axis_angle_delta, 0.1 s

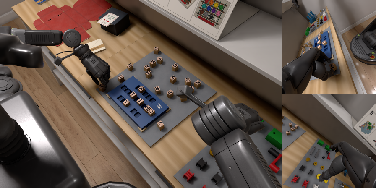R 433 -210 1032, 0 0 -100, 100 0 0, 96, tips 15 -12 123, 21 106 124, 4 106 125, -13 107 122, -28 104 102. L 337 339 827, 0 -1 -100, -23 97 -1, 14, tips 15 -26 124, 15 -67 125, 7 -43 74, -10 -40 66, -21 -39 60. Base. Camera 115 -338 1612, 32 52 -79, 77 -63 -11

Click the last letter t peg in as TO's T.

right position: 0.0 0.0 0.0
left position: 0.0 0.0 -0.7; rotation: 0.54 -0.81 -0.23 0.1; gripper: 0.9; thumb: 0.0 -0.4 0.0; index: 0.0 0.5 0.0; middle: 0.0 0.0 0.0; ring: 0.0 0.0 0.0; little: 0.0 0.0 0.0
